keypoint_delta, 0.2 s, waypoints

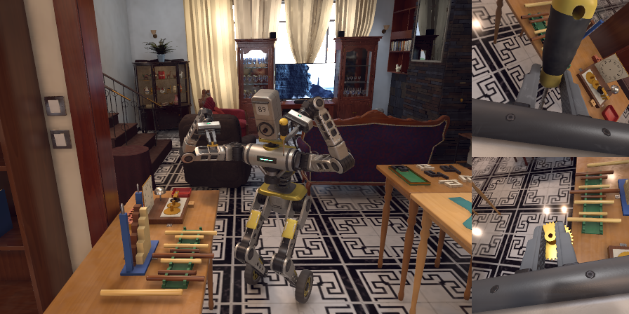R -120 408 1596, 21 50 -84, -97 0 -25, 14. L 194 339 1398, -69 56 -45, -67 -29 68, 26. Base. Camera 1553, -1 29 96, 100 2 0

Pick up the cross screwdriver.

R500500501487499496514499503 L499499501508503493494497507 B514499434
